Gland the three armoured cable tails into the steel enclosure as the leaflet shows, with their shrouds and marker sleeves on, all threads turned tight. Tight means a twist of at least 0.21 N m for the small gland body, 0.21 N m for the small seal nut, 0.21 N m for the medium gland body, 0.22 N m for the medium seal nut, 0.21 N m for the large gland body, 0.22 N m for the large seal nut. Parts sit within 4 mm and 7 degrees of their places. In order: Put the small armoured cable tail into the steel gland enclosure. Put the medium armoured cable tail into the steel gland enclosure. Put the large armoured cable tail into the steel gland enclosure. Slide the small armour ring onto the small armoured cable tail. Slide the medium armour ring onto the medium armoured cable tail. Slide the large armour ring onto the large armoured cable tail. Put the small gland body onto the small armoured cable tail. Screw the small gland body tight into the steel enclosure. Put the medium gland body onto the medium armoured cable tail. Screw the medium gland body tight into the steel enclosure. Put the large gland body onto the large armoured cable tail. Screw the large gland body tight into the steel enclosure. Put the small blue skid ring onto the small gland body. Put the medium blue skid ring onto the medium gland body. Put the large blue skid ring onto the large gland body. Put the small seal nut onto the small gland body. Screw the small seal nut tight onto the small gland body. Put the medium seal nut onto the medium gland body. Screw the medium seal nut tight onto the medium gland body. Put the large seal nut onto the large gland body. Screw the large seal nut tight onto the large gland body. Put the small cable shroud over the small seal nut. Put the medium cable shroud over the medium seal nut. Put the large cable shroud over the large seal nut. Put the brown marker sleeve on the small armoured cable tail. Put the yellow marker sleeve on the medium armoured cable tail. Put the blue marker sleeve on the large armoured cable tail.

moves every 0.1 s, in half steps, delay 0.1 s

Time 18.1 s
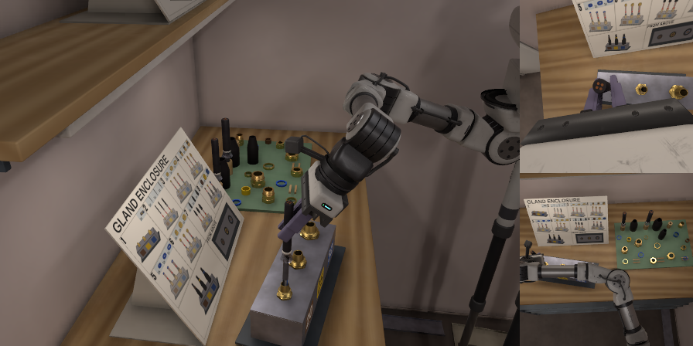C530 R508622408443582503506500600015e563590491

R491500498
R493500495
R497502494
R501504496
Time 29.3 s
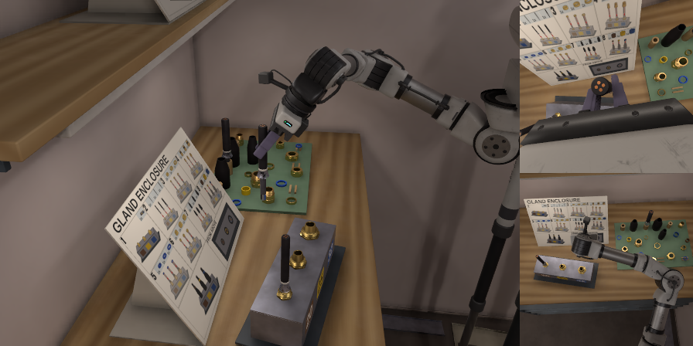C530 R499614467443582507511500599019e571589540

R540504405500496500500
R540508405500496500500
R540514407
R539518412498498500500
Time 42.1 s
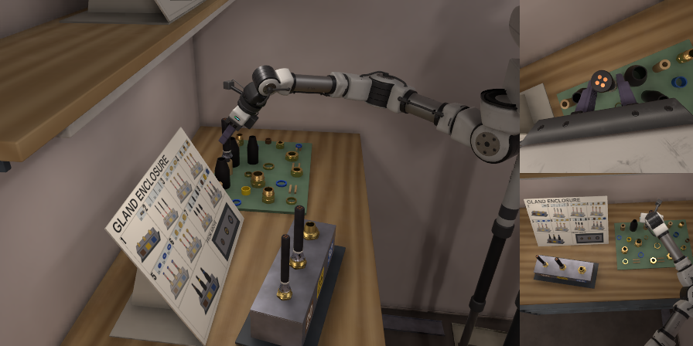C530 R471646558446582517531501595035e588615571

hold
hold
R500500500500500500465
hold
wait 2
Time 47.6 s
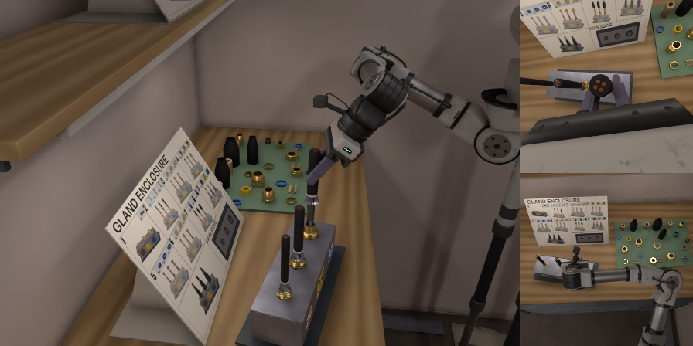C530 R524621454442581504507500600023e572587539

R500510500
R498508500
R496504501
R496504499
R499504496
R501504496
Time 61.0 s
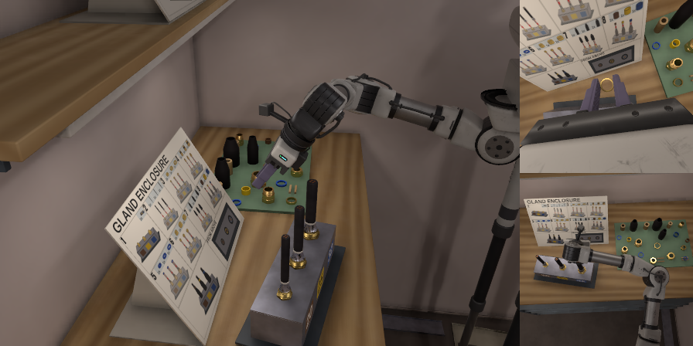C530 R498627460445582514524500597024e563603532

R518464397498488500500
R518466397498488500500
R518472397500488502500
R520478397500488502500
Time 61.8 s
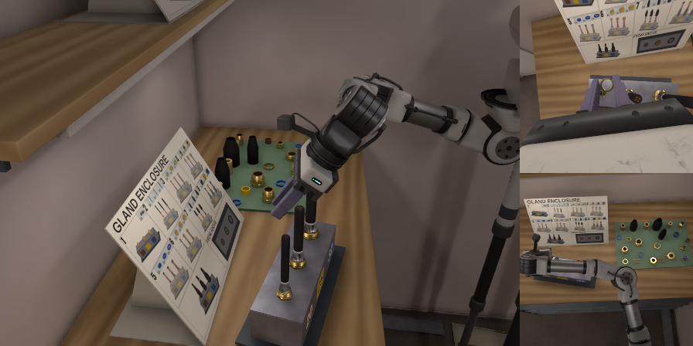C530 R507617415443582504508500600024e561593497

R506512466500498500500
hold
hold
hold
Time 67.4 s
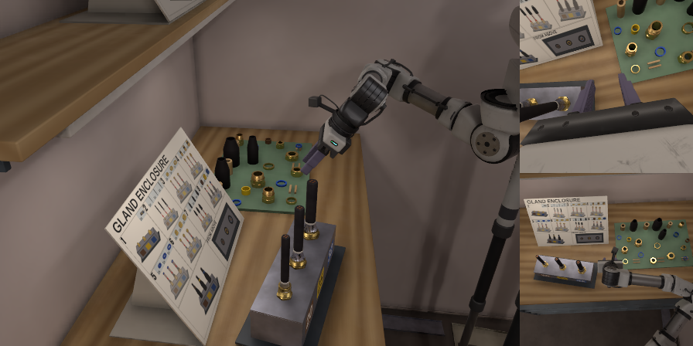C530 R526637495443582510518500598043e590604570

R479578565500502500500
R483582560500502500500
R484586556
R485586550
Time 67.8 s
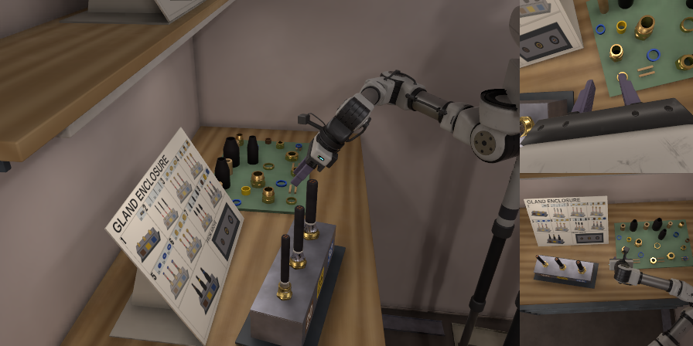C530 R521654508443582511519500598043e599615578

R487574539
R491554526
R494530513
R499510504500502500500
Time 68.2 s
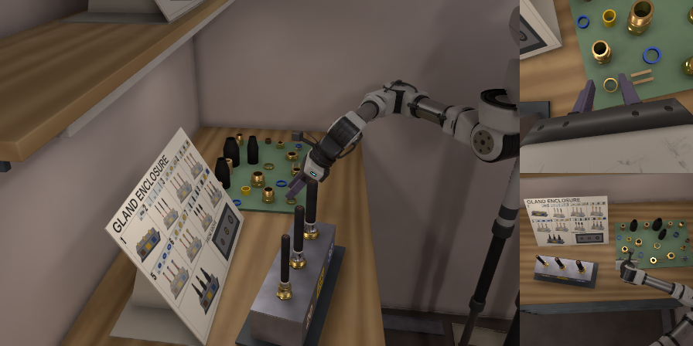C530 R519668516443582510519501598043e604624582

hold
hold
hold
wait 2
R500516500
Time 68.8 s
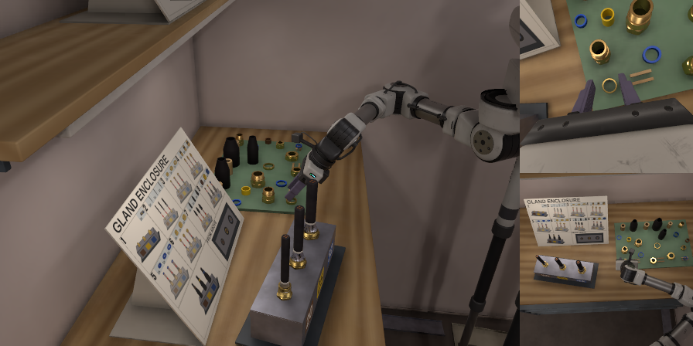C530 R519669516444582511520501598043e604625582

R500530500
R500530500
R500518500
R500508500
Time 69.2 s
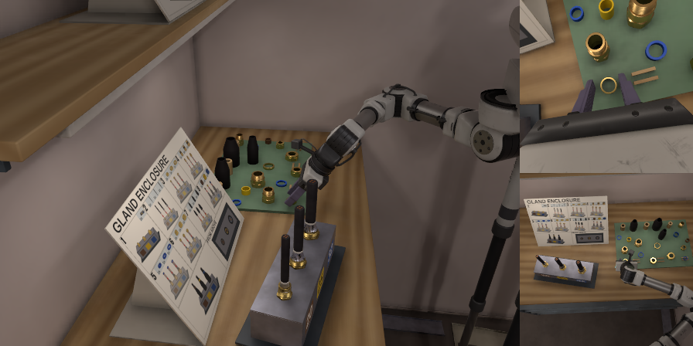C530 R518674516444582511520500598043e604627582

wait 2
R500500500500500500460
R500500500500500500460
R500500500500500500460
hold
R500500500500500500464
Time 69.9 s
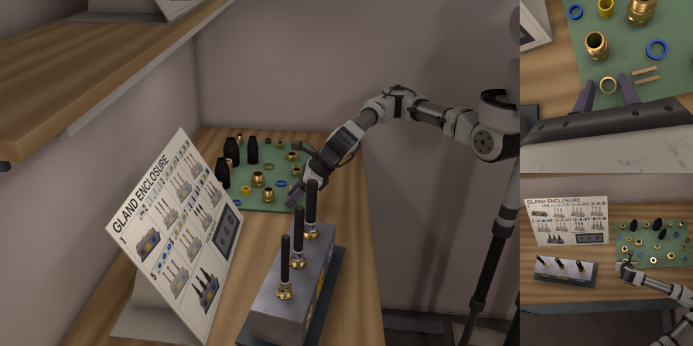C530 R518674516444582511520501598036e605628582

hold
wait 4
R498478488
R495454474
R493432461
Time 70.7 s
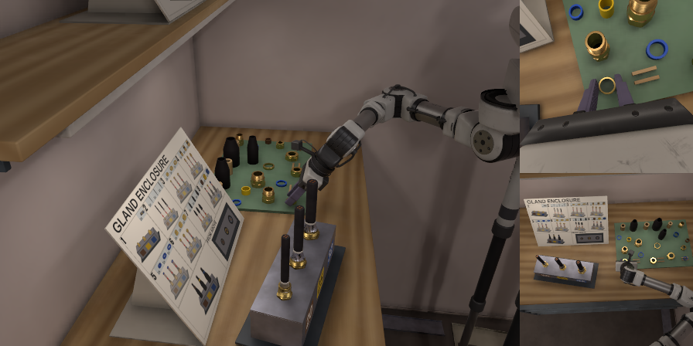C530 R518673515443582511520501598030e604627581

R491422451500498500500
R491418443
R493420438500498500500
R492424434
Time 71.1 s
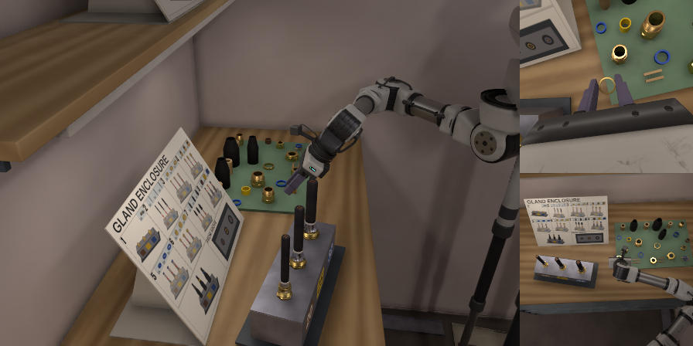C530 R517657505443582510519501598030e595619576

R493428430500498500500
R493432426500496500500
R494434422
R495438420500496500500
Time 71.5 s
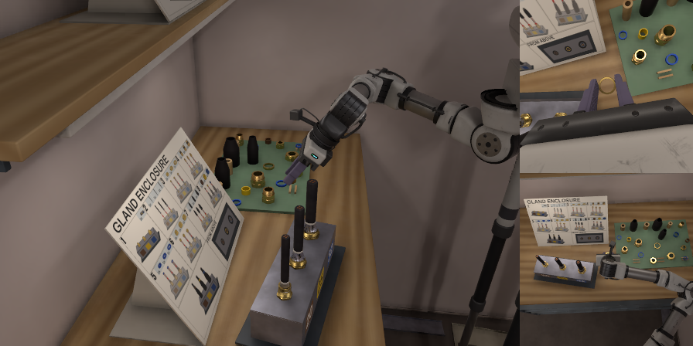C530 R516641490443582509517500599030e584609566

R495444416500496500500
R494450414500494500500
R496452411500494502500
R497454409
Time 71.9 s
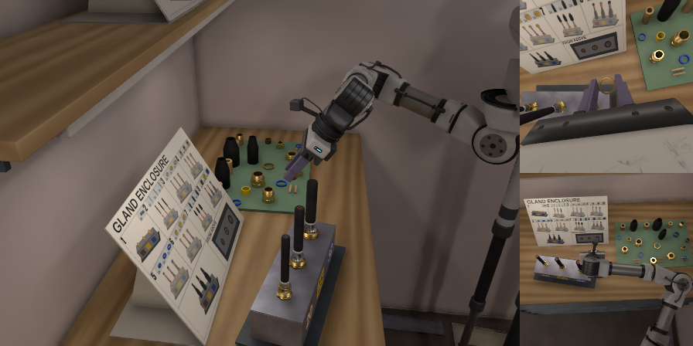C530 R515629472444582508514500599030e574600551

R497456409500496500500
R497458407500494500500
R499464407500494500500
R503480404500494502500e476486415
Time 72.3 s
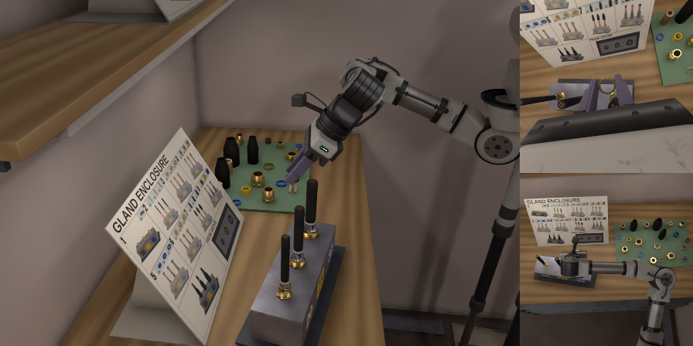C530 R514620453443582506510500599030e567593534

R507498405e477500419
R508512421498498500500e484502434
R506518444e490504455
R505512471
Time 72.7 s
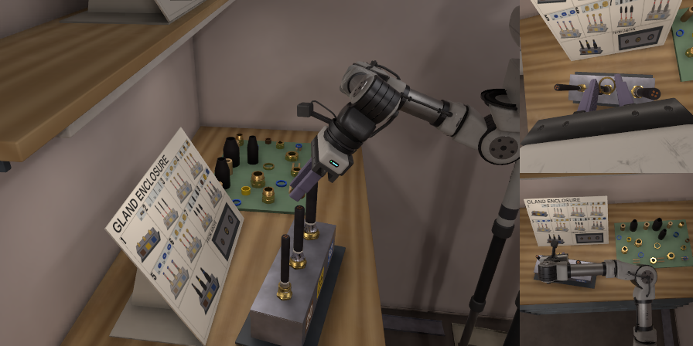C530 R515618433443582505508500600030e563591517

R502506491
R500502500500498500500
hold
hold
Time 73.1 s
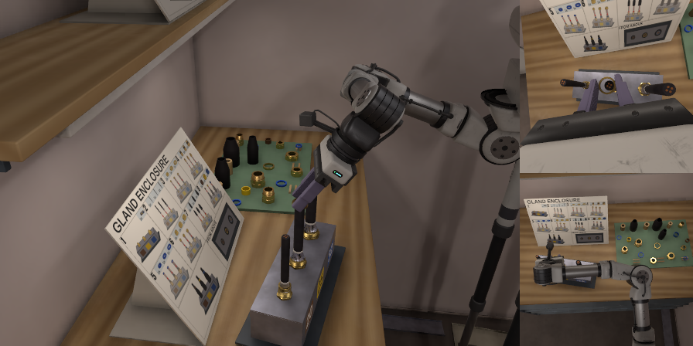C530 R516620429443582504507500600030e562592514

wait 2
R500504502
R501508504
R501516504
R500522502
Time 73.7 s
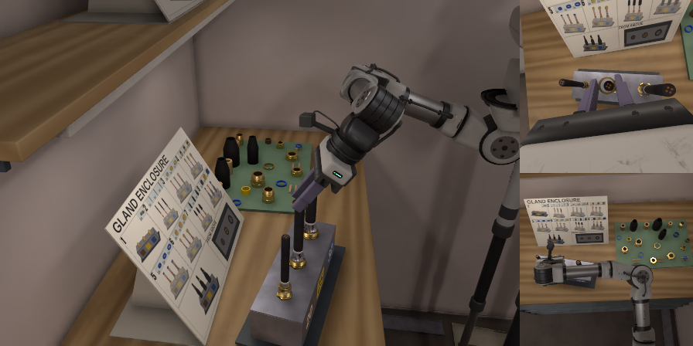C530 R516621430443582504507500600030e562592514

R500536500
R500548500
R500560500
R500566500
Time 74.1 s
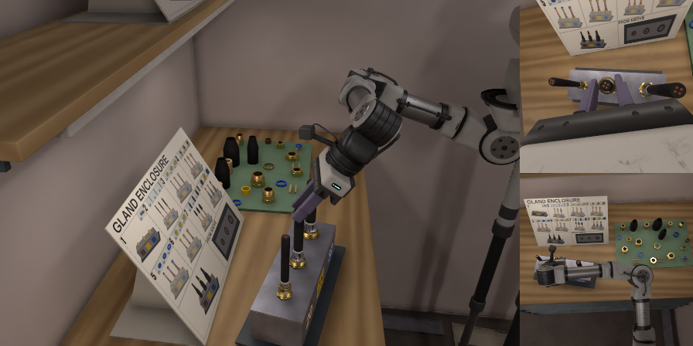C530 R516628430443582504507500600030e561595515

R500572500
R500570500
R500562500
R500552500
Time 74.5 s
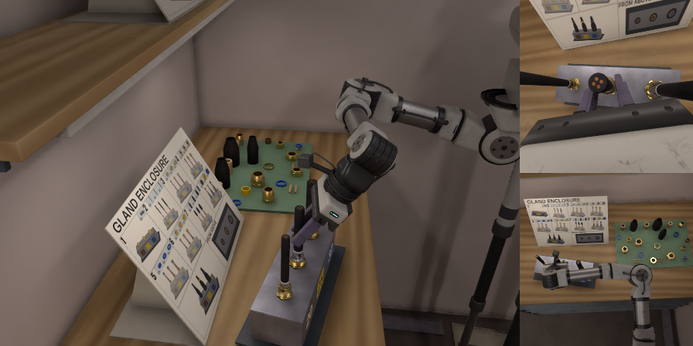C530 R516643430443582504507500600030e560602517

R500538500
R500524500
hold
R500502500
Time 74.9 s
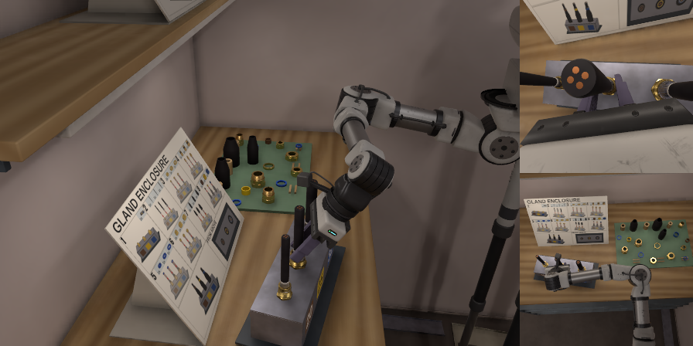C530 R516651430443582504507500600030e559606517

hold
hold
R500500500500500500513
hold
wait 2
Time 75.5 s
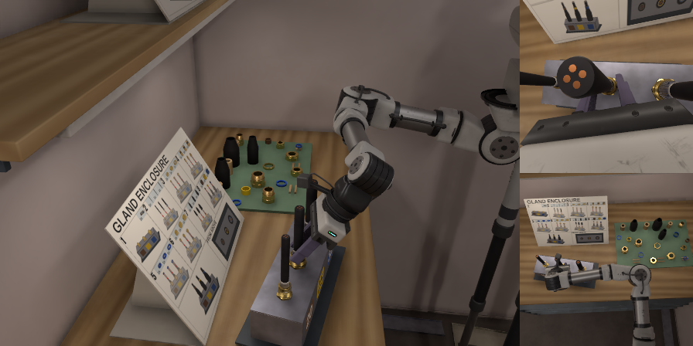C530 R516652430443582504507500600041e559606517

hold
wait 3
R525492502
R550484505
R569484524
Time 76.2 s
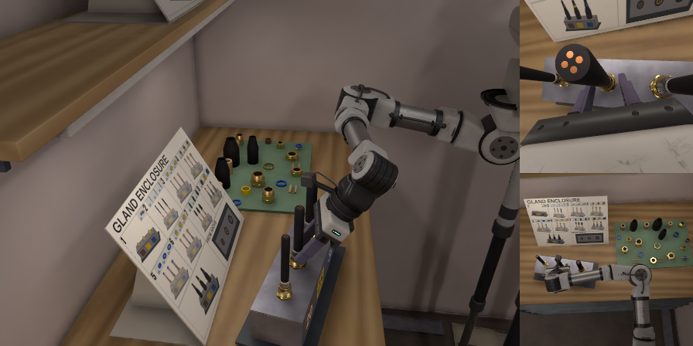C530 R519651430443582503507500600043e559606517

R580494546500502500506
R577500567
R567502579502504500500
R547506591502506498500e535478581
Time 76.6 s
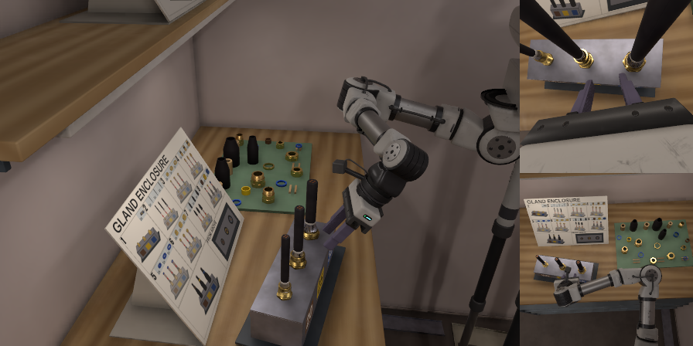C530 R535649441442582504507501600049e562604526

R528510597500506498500e547472589
R507512602500506498500e552492596
R491514603500508500500
R476516602500508500500
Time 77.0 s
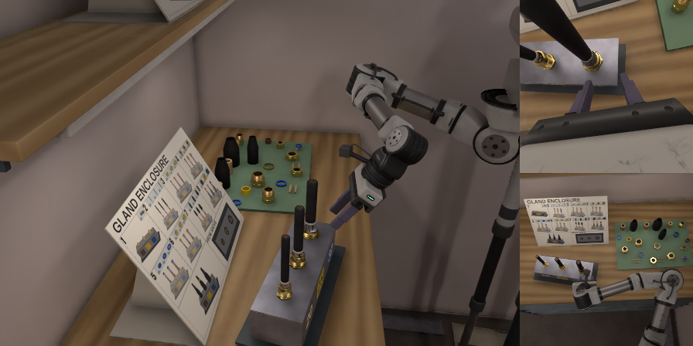C530 R540651462443582506512500599049e570600546

R469516599502508498500
R467516600502508500500
R467516598500508500500
R467516598500508500500
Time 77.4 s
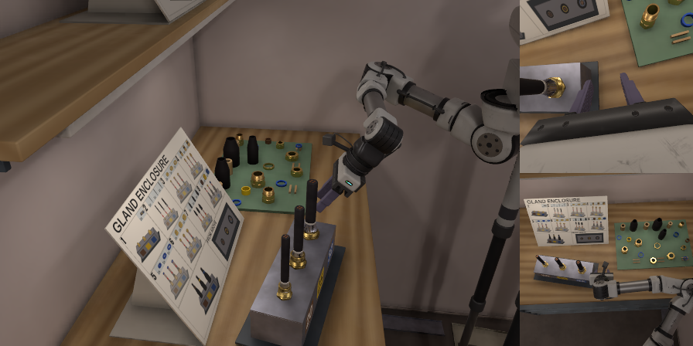C530 R533655484443582510518500598049e583604564

R467516598500508500500
R467516600500508500500
R467516600500508500500
R467516598500508500500
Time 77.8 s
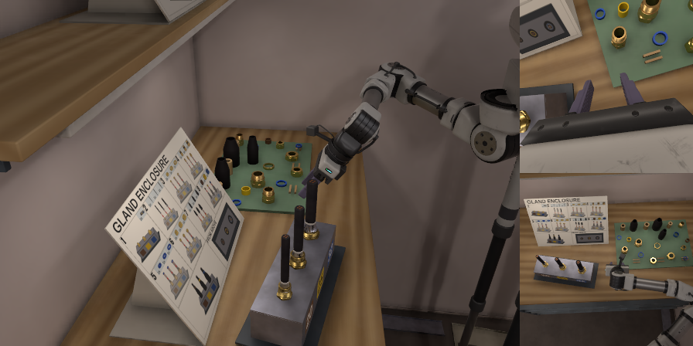C530 R526658505444582513523500597049e597608576

R467514598500506502500
R467514598500506502500
R469516597500508500500
R469516597500508500500
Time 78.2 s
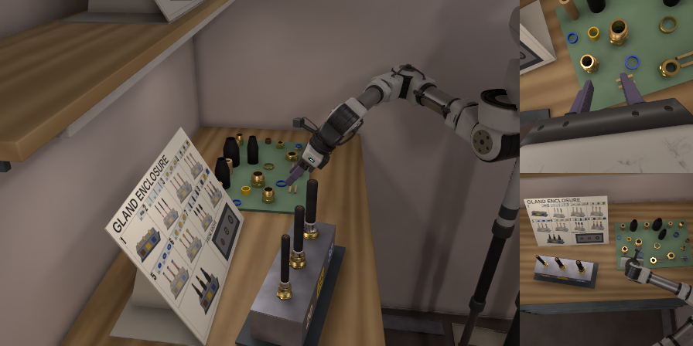C530 R519661525445582516528501596049e609612583

R467514598500508500500
R467516600500508500500
R467516598500508500500
R467516598502506502500
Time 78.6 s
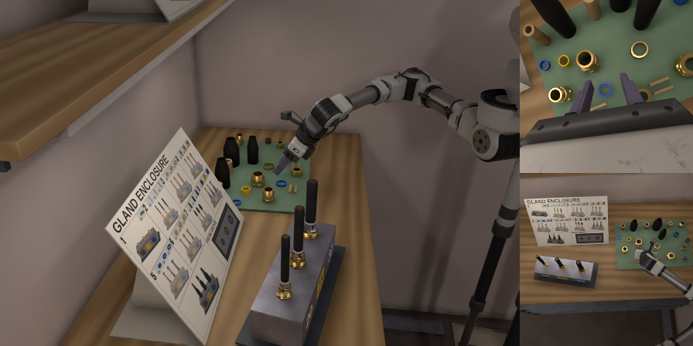C530 R511665547446582519534501594049e616616587

R466516594502506502500
R472516578
R478512557500502500500
R487506531500502500500
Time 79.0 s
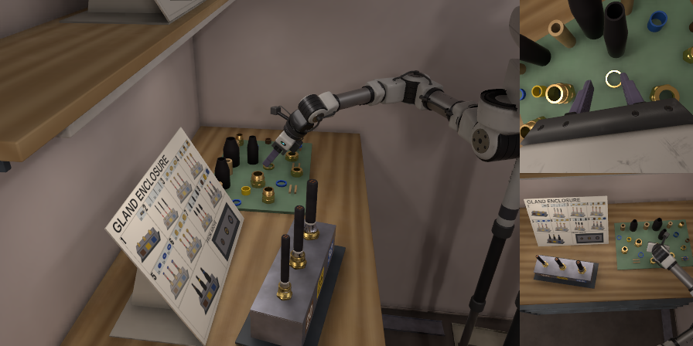C530 R504668565447582521537500593049e618619588

hold
hold
hold
hold
hold
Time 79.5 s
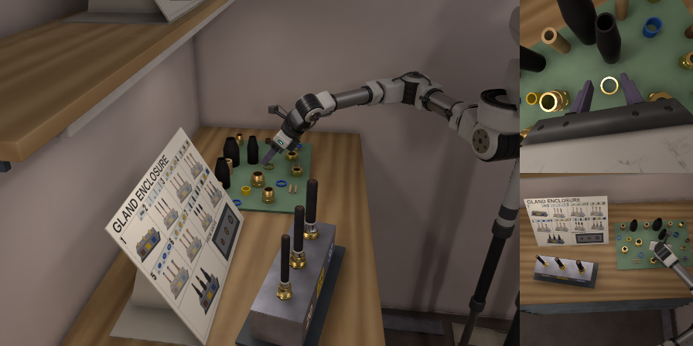C530 R503669567447582521538500593049e618619588

hold
R500516500
R500530500
R500530500
R500518500
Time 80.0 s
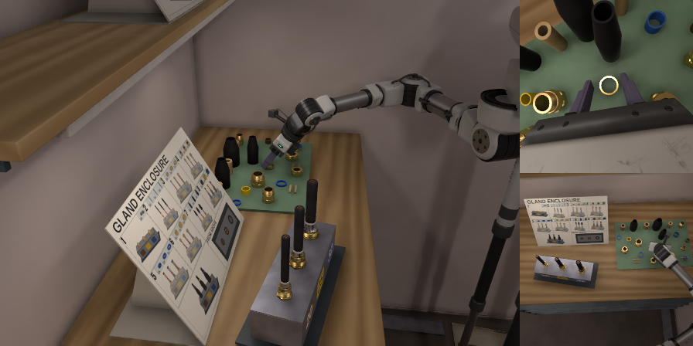C530 R503673567447582521538501593049e618621588

R500508500
hold
hold
R500500500500500500460
R500500500500500500460
R500500500500500500460
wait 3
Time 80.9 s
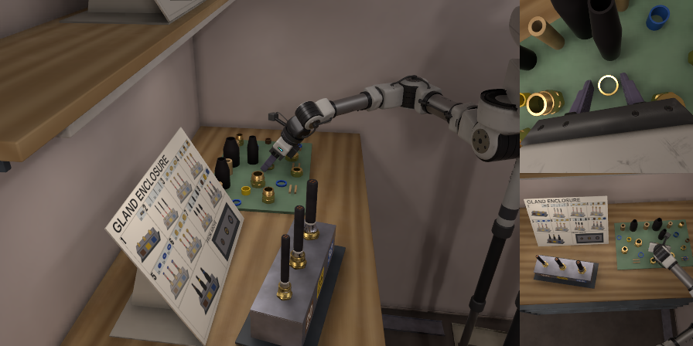C530 R503674567447582521538500593049e618622588

hold
R500500500500500500460
R500500500500500500490
R500500500500500500490
R500500500500500500490
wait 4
R500476490
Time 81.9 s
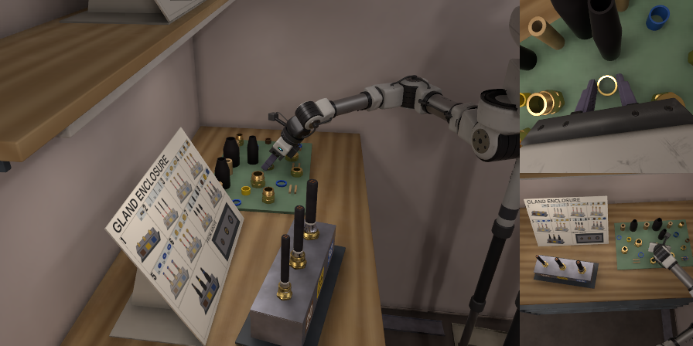C530 R503674567447582521538500593036e618622588

R500450478
R501430461500498500500
R503422449500496500500
R507422438500494500500
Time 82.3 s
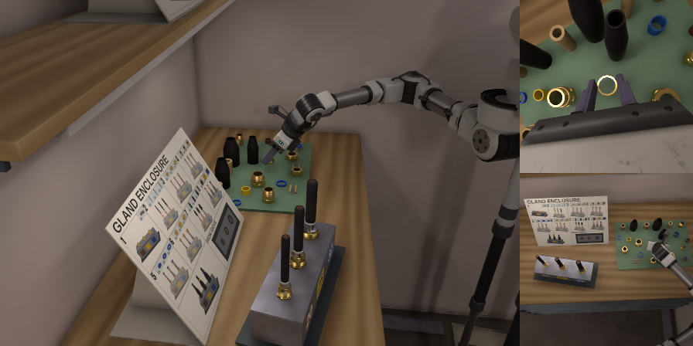C530 R503665562446582521537501593036e616618587

R509428427500494500500
R511440417500494500500
R514450412500492500500e474458482
R516456408500492500500
